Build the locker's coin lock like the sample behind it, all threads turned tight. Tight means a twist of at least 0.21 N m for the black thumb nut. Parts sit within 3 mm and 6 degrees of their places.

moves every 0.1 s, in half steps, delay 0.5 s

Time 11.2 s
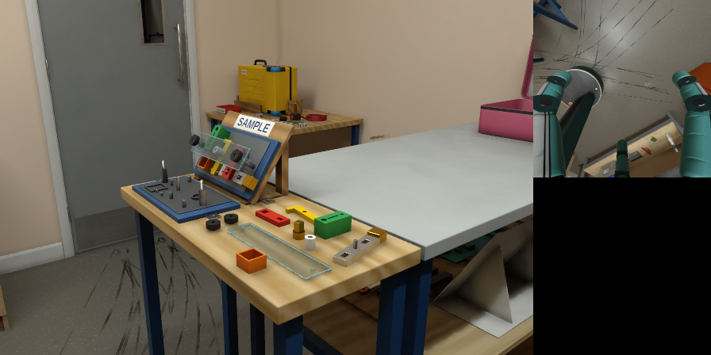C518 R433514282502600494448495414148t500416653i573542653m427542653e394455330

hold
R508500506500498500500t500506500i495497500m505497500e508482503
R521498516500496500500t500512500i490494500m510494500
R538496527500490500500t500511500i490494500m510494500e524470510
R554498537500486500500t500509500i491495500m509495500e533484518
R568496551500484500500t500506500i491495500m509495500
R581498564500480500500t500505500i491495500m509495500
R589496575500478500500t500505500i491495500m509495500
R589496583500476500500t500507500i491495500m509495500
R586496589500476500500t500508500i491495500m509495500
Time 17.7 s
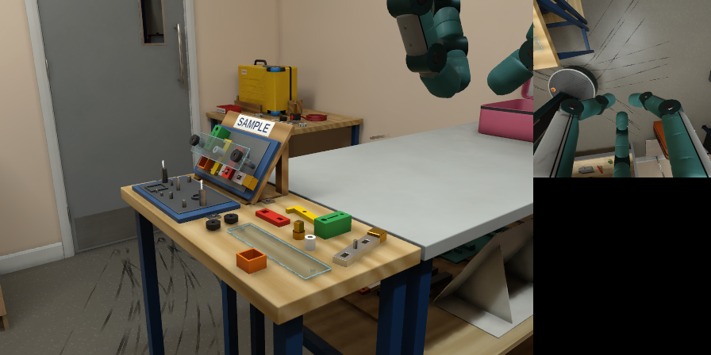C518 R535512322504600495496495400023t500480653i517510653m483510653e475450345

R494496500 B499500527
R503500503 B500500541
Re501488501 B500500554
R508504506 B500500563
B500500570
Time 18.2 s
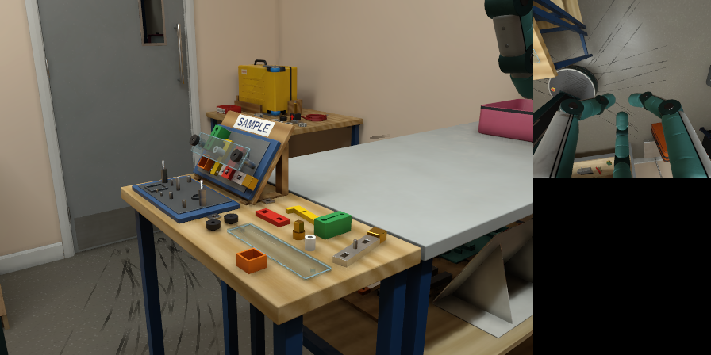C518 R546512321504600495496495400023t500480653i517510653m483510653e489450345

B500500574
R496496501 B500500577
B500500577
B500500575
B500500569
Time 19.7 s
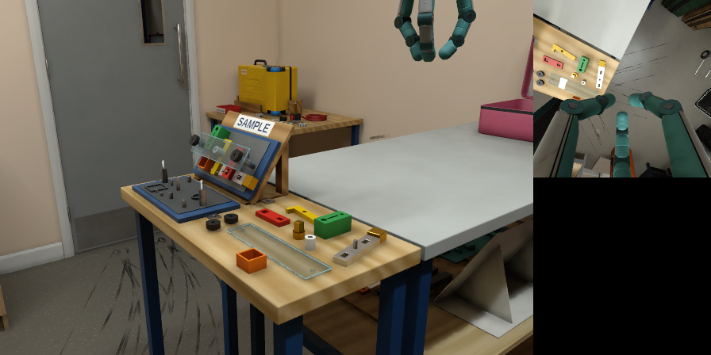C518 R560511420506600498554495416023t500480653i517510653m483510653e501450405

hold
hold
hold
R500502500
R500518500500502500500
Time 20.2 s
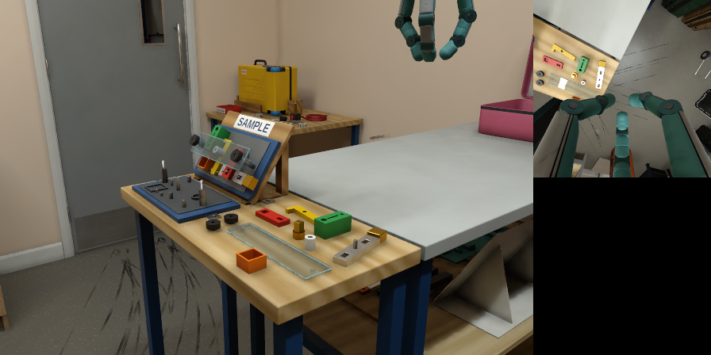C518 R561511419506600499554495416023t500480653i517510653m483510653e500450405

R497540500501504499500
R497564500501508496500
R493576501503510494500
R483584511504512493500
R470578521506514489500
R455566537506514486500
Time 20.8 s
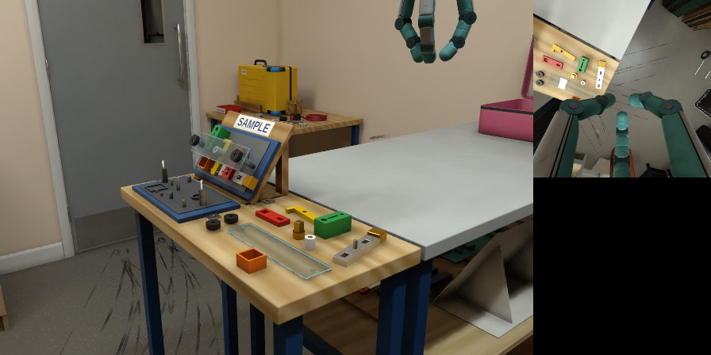C518 R561513419506600498553495416023t500480653i517510653m483510653e500451405

R439552550504512482500
R412552576506514480500
R374564609507516482500
R336574644510518482500
R294584678
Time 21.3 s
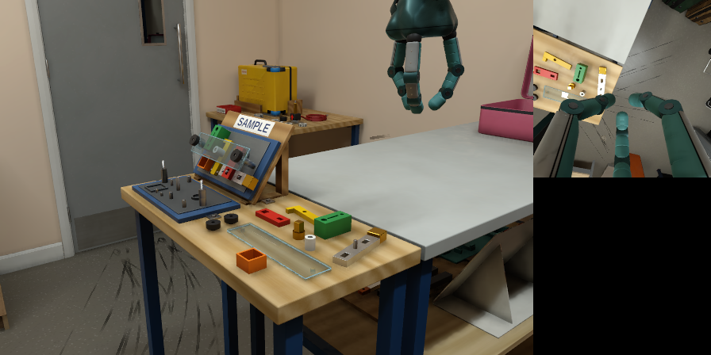C518 R558532422507600501546498411023t500480653i517510653m483510653e500452405

R254602707511522483500
R213626725511526486500
R189658715510536490500
R169694695510550496500
R162722674507564501500
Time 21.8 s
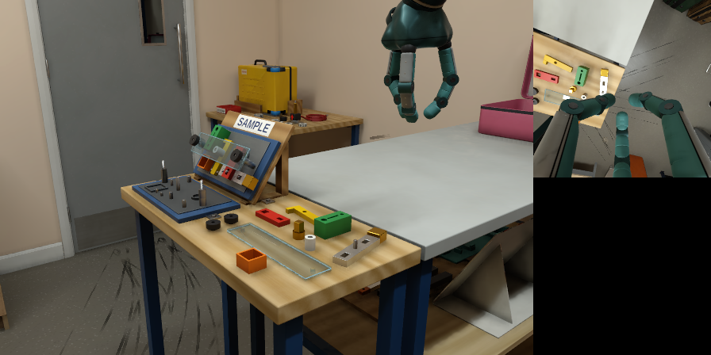C518 R558533422507600502546498411023t500480653i517510653m483510653e500453406

R173732635503574500500
R209716588497580489500
R257682537492578475500
R327616494490568453500
R404538472490546436500
R453494473
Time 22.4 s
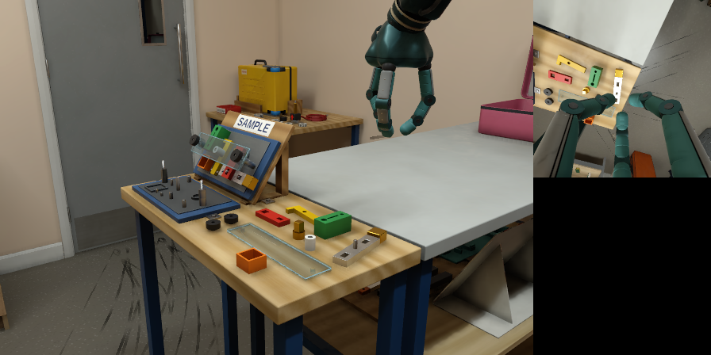C518 R548543430495600503542504409023t500480653i517510653m483510653e499457409

R453494484
R460492492491520441500
hold
R455492492
hold
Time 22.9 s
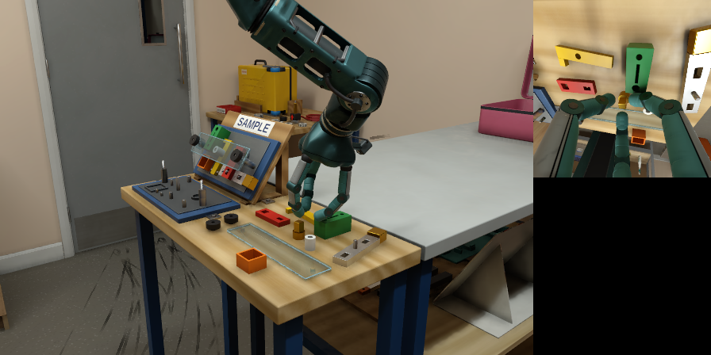C518 R518579435474597503509505401023t500480653i517510653m483510653e488478412

hold
Re187788476
Re187806476
Re206784478
Rm491505507e244734479
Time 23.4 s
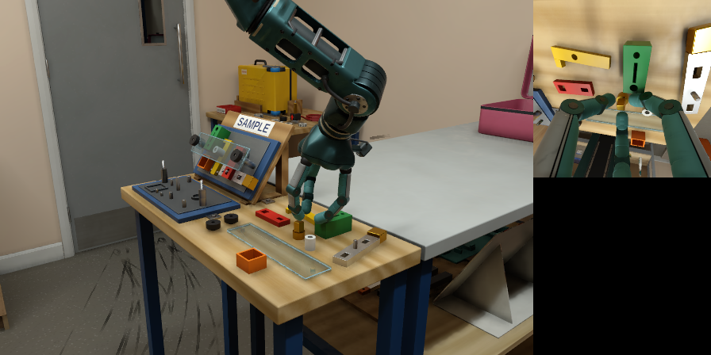C518 R519579436475597503509505401023t500480653i517510653m483510653e487479412

Rm497502502e296676483
Re352630487
Re404592492
R466450492e456554496
R493468499e494504500
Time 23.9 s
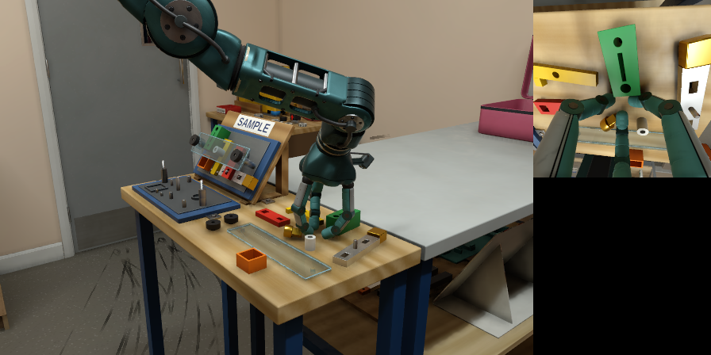C518 R522588435487599502506503400020t500480653i515509651m484509652e474501411

R507466501e507468501
R506456500e504454501
R499456499e501456501
R496462499e500458500
R497478500e500472500
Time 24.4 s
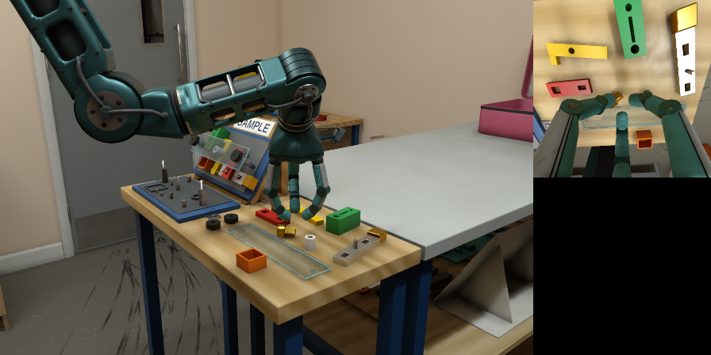C518 R513578434501600500501500400023t500480653i517510653m483510653e448529409

hold
hold
hold
hold
hold
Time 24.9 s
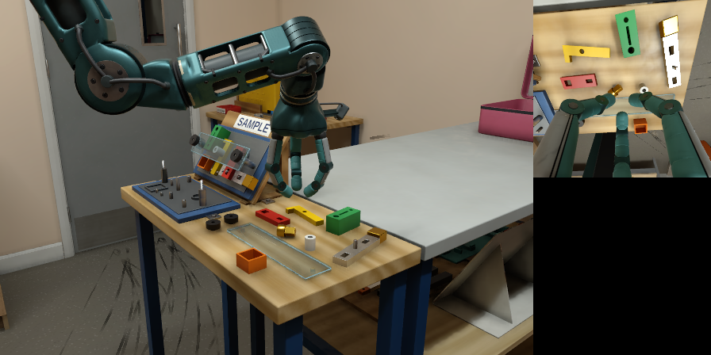C518 R513567434500600500501500400023t500480653i517510653m483510653e449519409

R500506500
R504522501
R506536503
R504534501
R501518501
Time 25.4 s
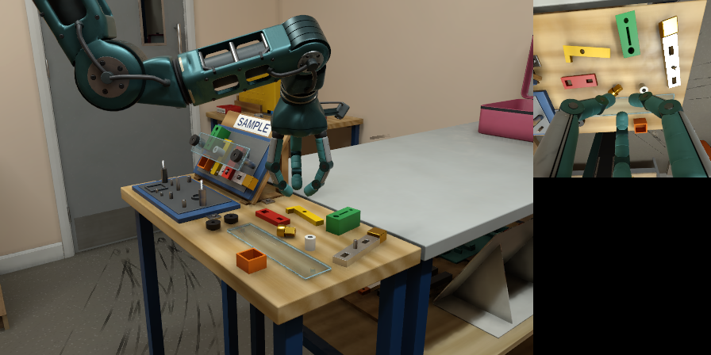C518 R514567434500600500501500400023t500480653i517510653m483510653e449518409

R500504500
hold
hold
R497506500500492500500t500499500i501501500m499501500
R497512500500484500500
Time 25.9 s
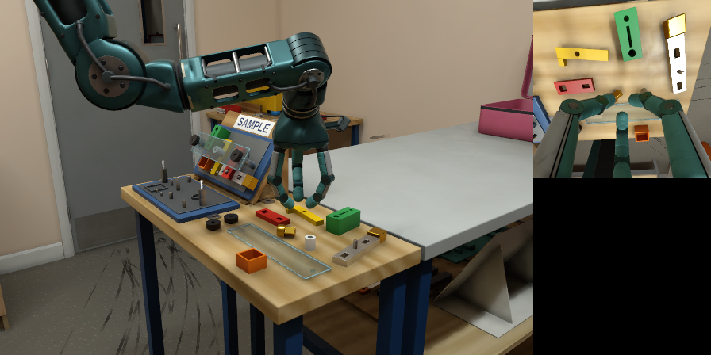C518 R514573434500600500501500400023t500480653i517510653m483510653e449518409

R499522501500478500500
R497530500500474500500
R497536500500476500500
R499540499500484500500
R499540499
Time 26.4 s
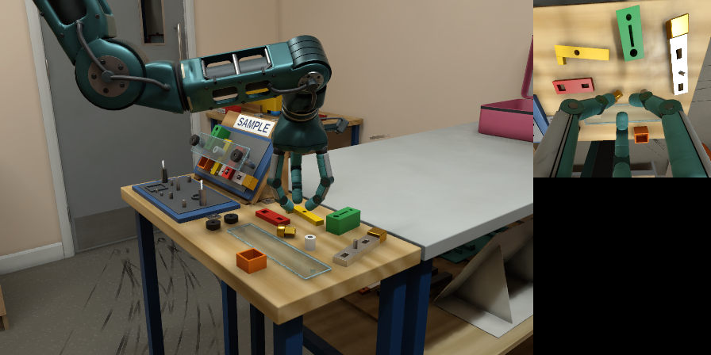C518 R514574434500600500505500400024t500479653i518510653m482510653e449518409

R500534500
R500522500
R500514500
R500508500
hold
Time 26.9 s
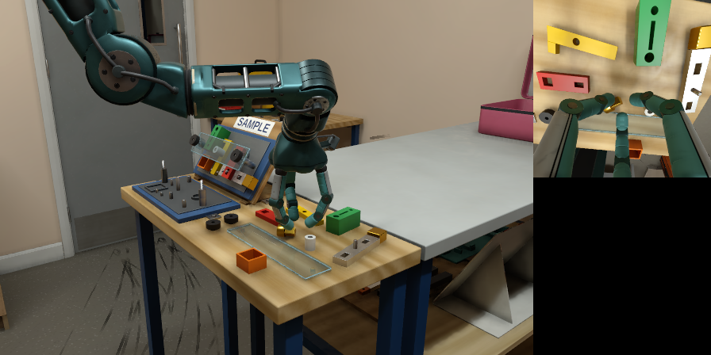C518 R513583434500600500523500403026t500479653i518511653m482511653e452516410

hold
Rt500504500i497498500m503498500
Rt500506500i495497500m505497500
hold
Rt500501500i495497500m501499500
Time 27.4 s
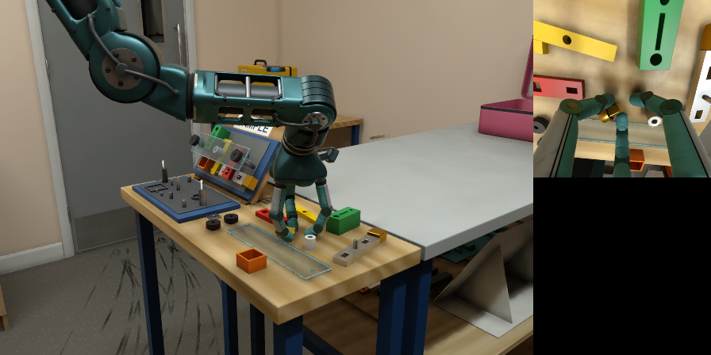C518 R513588434500600500523500403026t500479653i518511653m482511653e454515410

Rt500500499i495497500
Rt500505498i497498498m506497497
Rt500510496i494496495m510494495
Rt500513495i490494493m515491493
Rt500511495i492495495
hold
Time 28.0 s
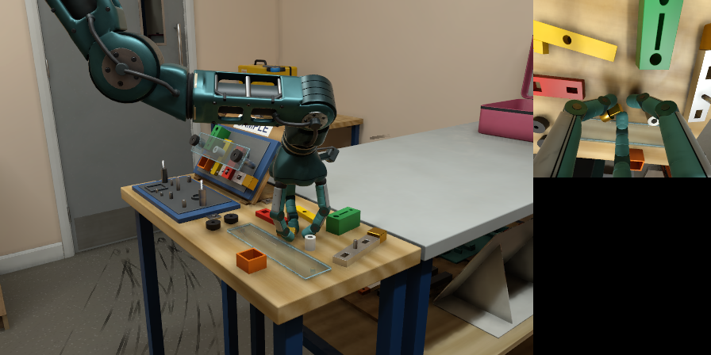C518 R513587434500600500523500403018t500482653i513508653m483510653e454515410

hold
R499496501t500506498
R499492501499500499500t500497502i507504505m498501502
R499488501497498494500i506503504m499501501
R499486501497496489500t500502499i500500501m504498498
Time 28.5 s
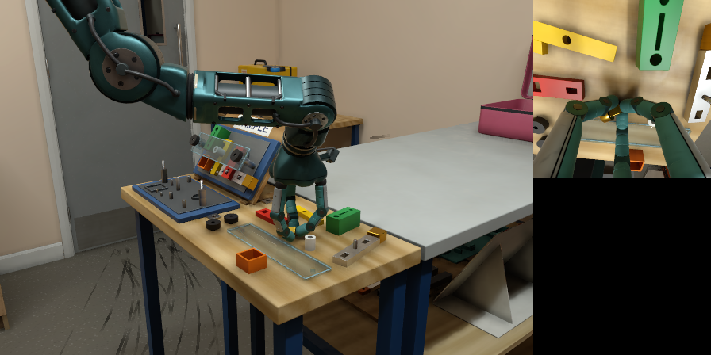C518 R513588434500600500523500403009t500485652i505503648m484509653e454515410

R497486500496494482500t500499501i503502502m499501501
R496488501493492473500t500503499i498499499m502499499
R494490503491490466500t500505498i494496497m506496497
R494490503491490460500t500499500i501501501m499501501
R494490503490488456500t500502499i498499499m502499499
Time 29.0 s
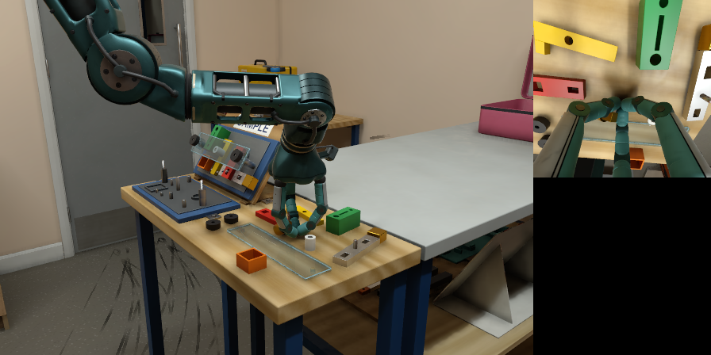C518 R513586434502600499523499403004t500488652i508505650m491505651e452516410

R496492504491486452500t500498502i502501502m498501502
R499494504493486451500t500501500i498499499m502499499
R499496504494488452500t500505498i493496497m506496497
R500498503496488456500t500499501i501501501m499501501
R500500503496490462500t500498501
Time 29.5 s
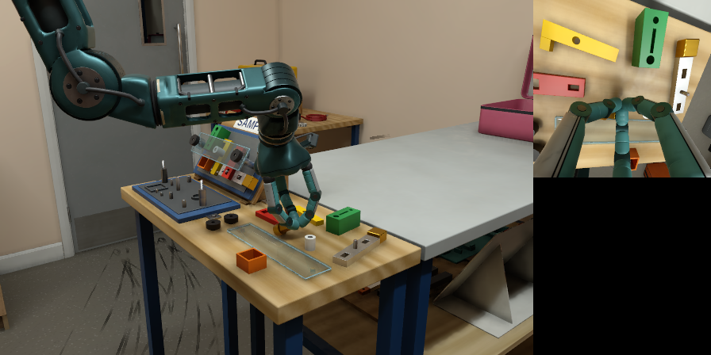C518 R513583435527596494529486405001t500491651i507504651m493504650e438522409

R501500501497494477500
R500500500
hold
R500500500500500500500
hold
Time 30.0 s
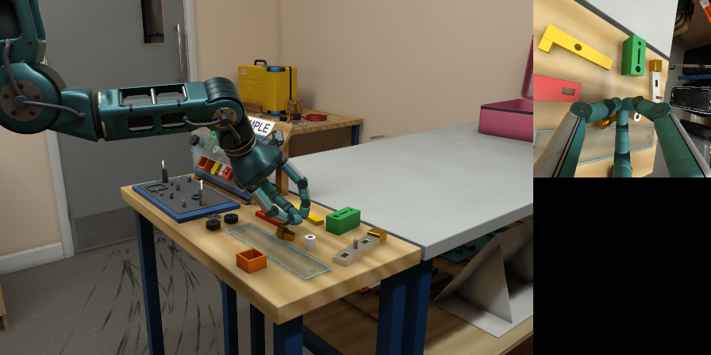C518 R514581436565575494529467410000t500491652i507504651m493504651e418525406

R500500500
hold
hold
hold
hold
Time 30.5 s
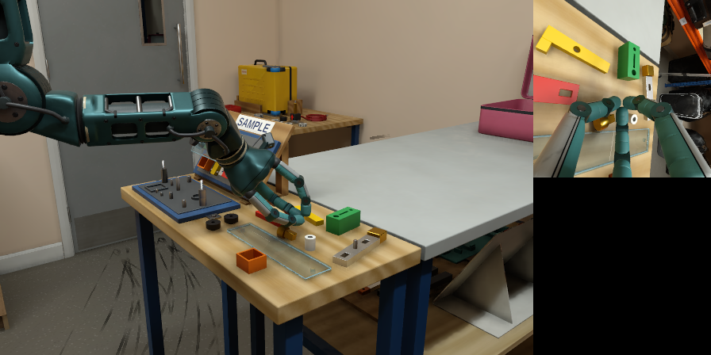C518 R514581436573568495528463411005t500489652i509505652m491505652e414525405

hold
R500498500503504506500t500495500i505503500m495503500
R500496497504510513500t500493500i507504500m493504500
R501492496507516521500
R501492493511522531500
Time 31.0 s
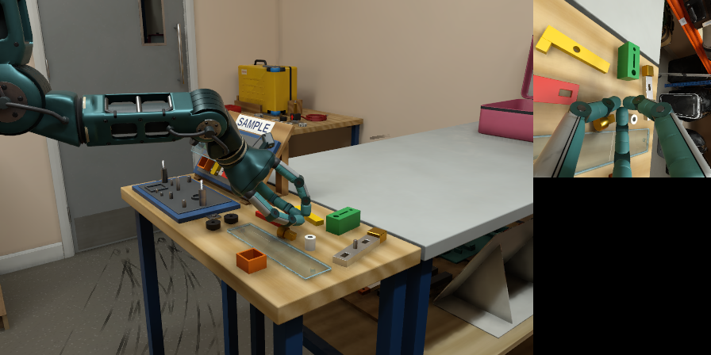C518 R514581436573568495528463411005t500489652i509505652m491505652e414525405

R503490492516528538500
R501492490518534547500
R501496490518536549500
R501500490518534547500
R501504490516530541500
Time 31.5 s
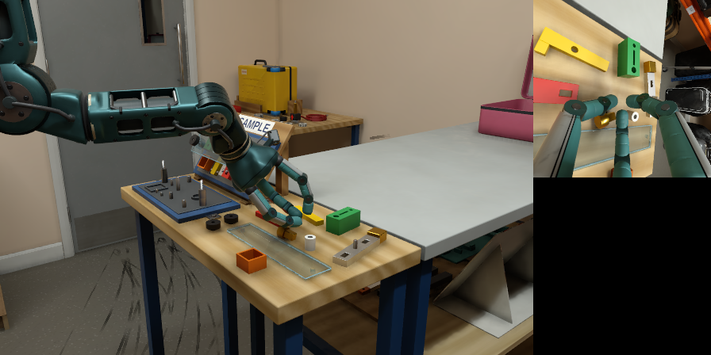C518 R514580436568573493526467409015t500484652i513508652m486508652e417525406

R501506490514528537500
R501506493511522531500
R500506494510518524500
R501506496506514517500
R500504497504510513500
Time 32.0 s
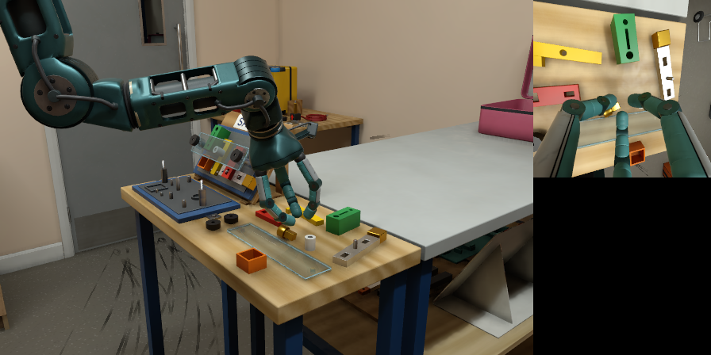C518 R513579433530595492505490401020t500482652i516509652m484509652e432523408

hold
R499502499501502501500
hold
R500500500500500500500
hold
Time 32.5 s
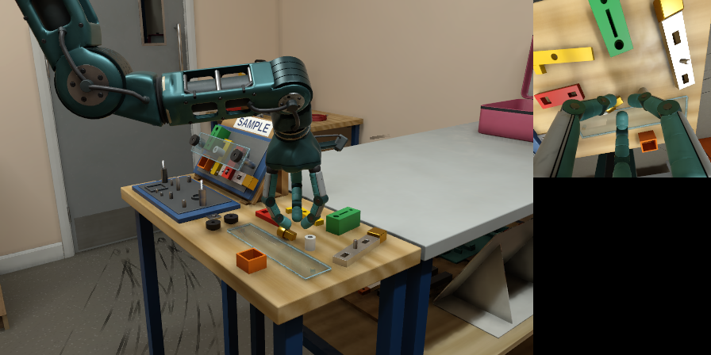C518 R513581431503600499487499401020t500482652i516509652m484509652e443520408

hold
R499502501494500497500
R499502501487498493500
R496504504479498487500
R496506504475498483500
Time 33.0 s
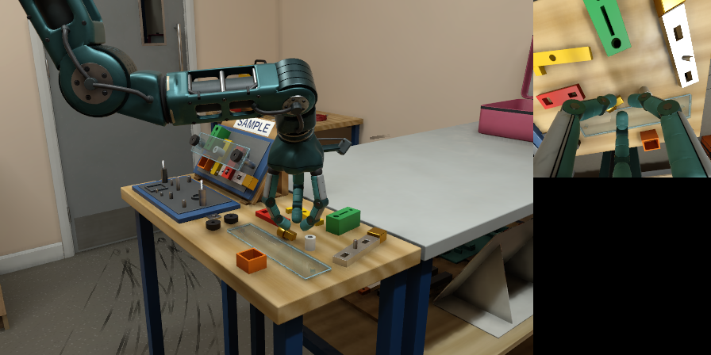C518 R513581431500600500485500401020t500482652i516509652m484509652e444520408

R496506504475498483500
R499506504476498484500
R499508504480498486500
R497510503483498489500
R499514501490498493500
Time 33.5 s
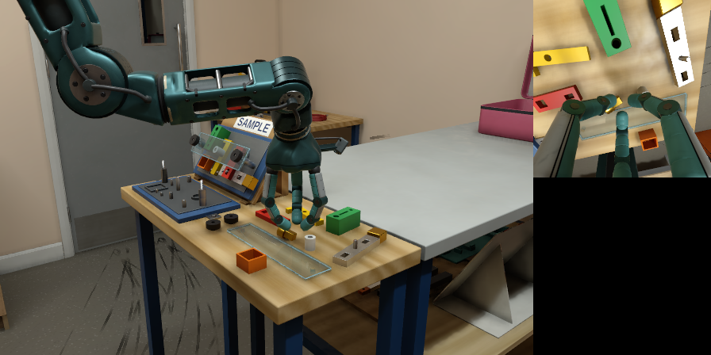C518 R513582431505600491486492401020t500482652i516509652m484509652e442520409

R499518501494498497500
R500516500
R500510500
hold
hold
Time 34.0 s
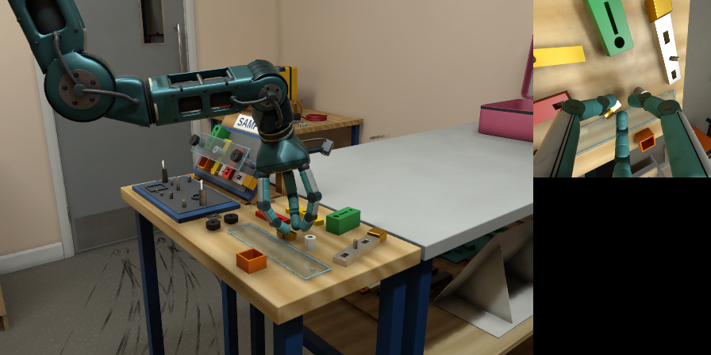C518 R512584432518594472485474404020t500482652i516509652m484509652e436522412

Rt500501501i498499500m502499500
Rt500504501i496498500m504498500
hold
Ri496497500m500500499
Rt500499500i496497500m500500499
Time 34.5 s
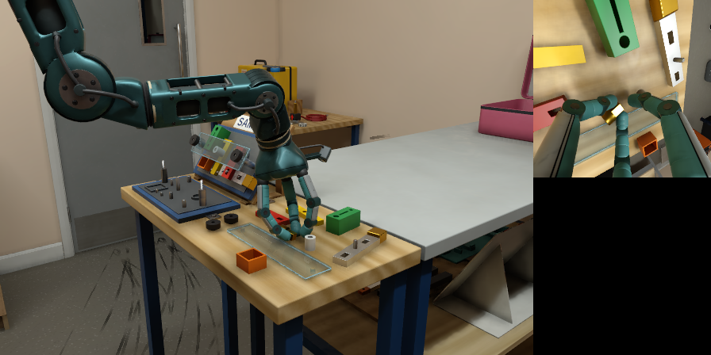C518 R512586432520593470485472405019t500483652i516509652m484509652e436522412

Ri496497500
Ri495497500
Ri495497500
Rt500501500i497498500
Rt500505498i495497496m507496497
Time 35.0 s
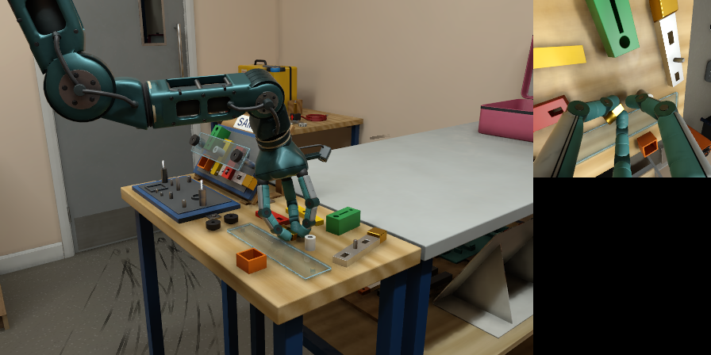C518 R512586432520593470485472405014t500486653i512507652m485509653e436522412

Rt500510495i489494491m513493493
Rt500511495i488493491m514492493
Rt500508496i491495494m510494494
Rm510494495
Ri492495495
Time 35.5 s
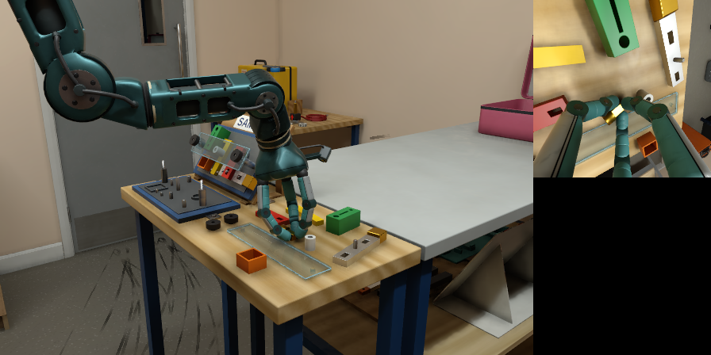C518 R512587432520593470485472405010t500486652i506504653m484509652e436522412

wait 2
R500498500
R500494500
R500488500t500508496m511493494
R501482501500498497500
R501482501501490493500m512493494
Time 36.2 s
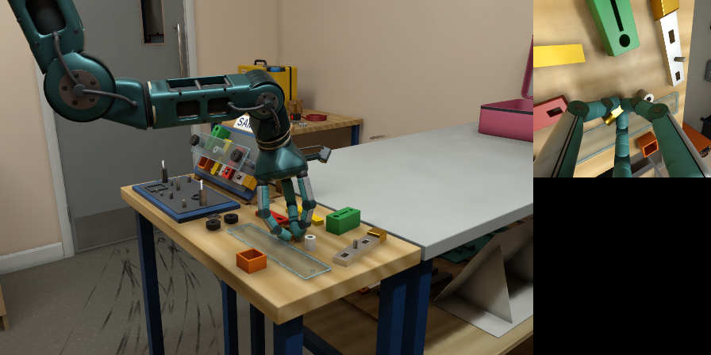C518 R512587432520593470485472405006t500488652i505503651m486508652e436522412

R501484504500482489500t500509495i491495494
R504486507500476486500t500510495i489494493m514492492
R506490508501470482500t500511494i488493492m515491491
R507494510500466480500i491495494m515490491
R507498510500466480500t500512494m515490491
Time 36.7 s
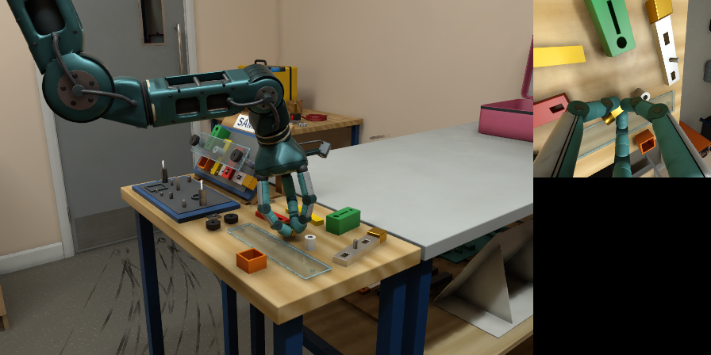C518 R512584432522593470486473405006t500488652i505503651m486508652e435522412

R508498508501472482500i492495495m515490491
R507500507501476484500
R508498508500482489500m515490491
R507500507499488493500m515490491
R504500507i492496495m515490491
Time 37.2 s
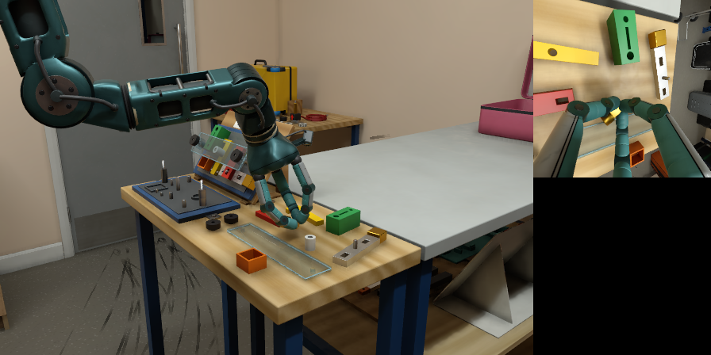C518 R514581434542588478507473404004t500488651i503502650m486508652e429524410

Rm515489491
Rm515489491
Rm515489491
Ri493496496m515489491
Rm515489491
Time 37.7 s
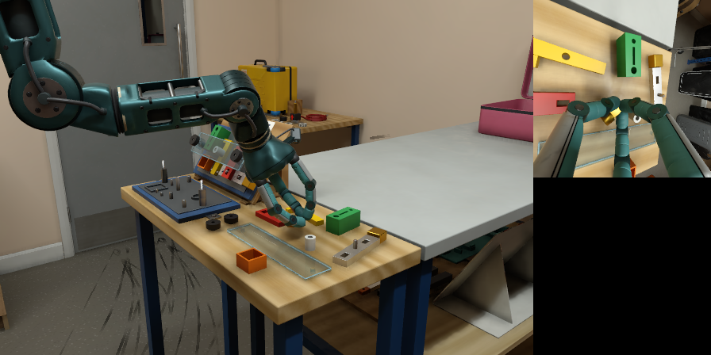C518 R517581436554583487521472406004t500488651i503502650m486508652e426524409

Rt500505500i504503501m504498500
Ri504502500
Rt500505500m504498500
Rt500505500i504502500m504498500
Rt500506500i504502500m504498500
Rt500508498i504503500m504498500
Rt500509496i505503502
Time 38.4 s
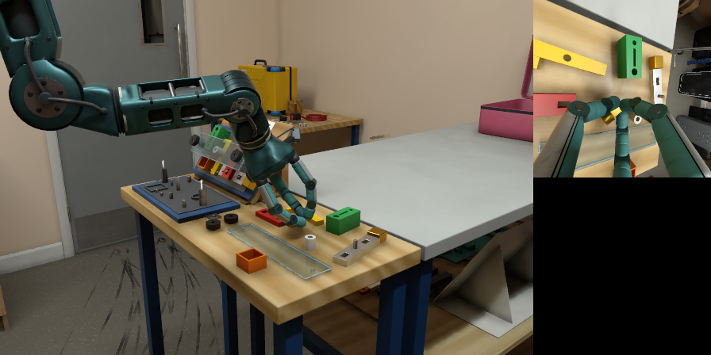C518 R517581437554583487521472406005t500488652i504502650m486508652e426524409

hold
hold
hold
R501498499
R503496497497502497500
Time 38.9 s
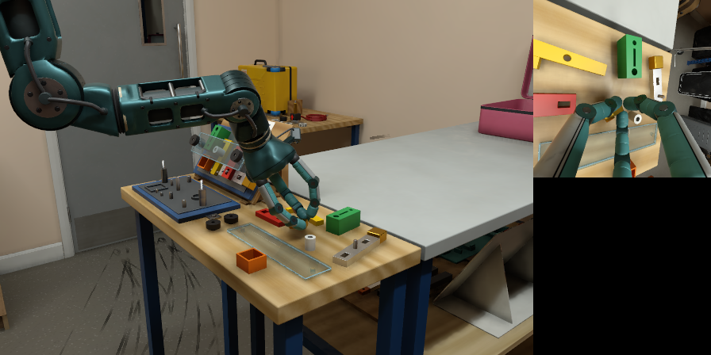C518 R517581437554583487521472406011t500491654i510506650m482510656e426524409

R503496497494506494500
R501496499490508490500
R500496497486512489500
R500496500483514486500
R501498499480518483500
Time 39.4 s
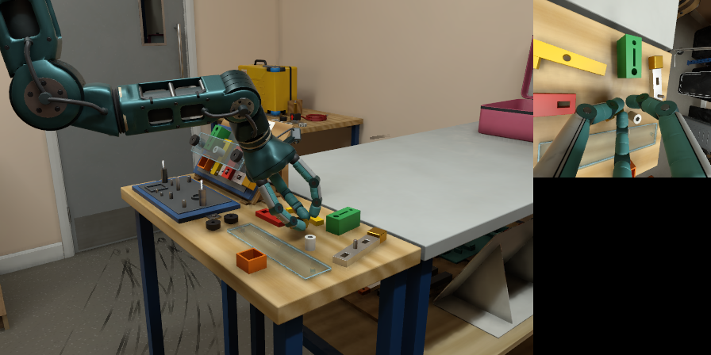C518 R517581436554583487520472406012t500494653i513508652m481511657e426524409

R501500499477520480500
R503500500476520479500
R503500500476518479500
R504500499477518480500
R503502497479518482500
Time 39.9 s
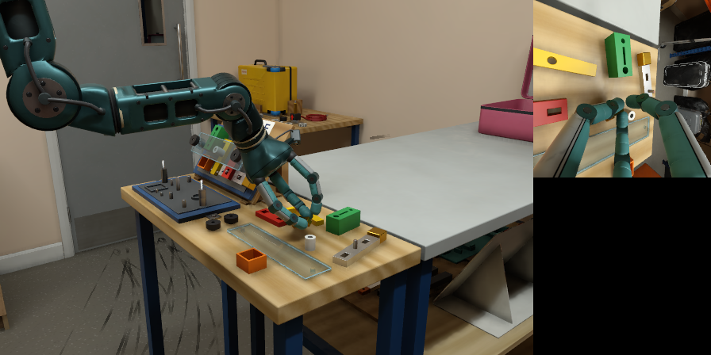C518 R518580435560575472508459409012t500494653i513508652m481511657e424524409

R504504499480518483500
R503506497482516484500
R504506499484512487500
R501506499487510490500
R501508499493506493500
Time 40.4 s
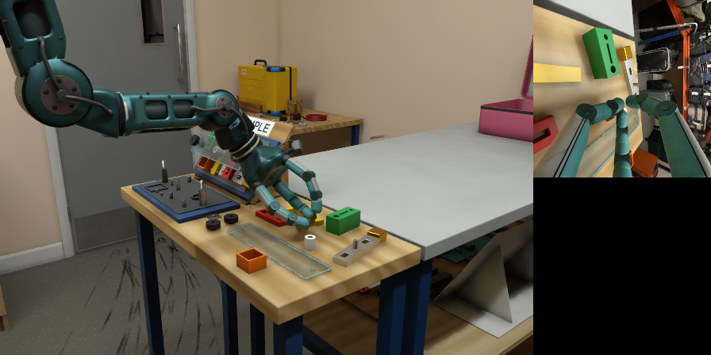C518 R518580434565556449486443419012t500494653i513508652m481511657e425524413

R501508499496504496500
R500508500
R499506501
R497504503
R496500504
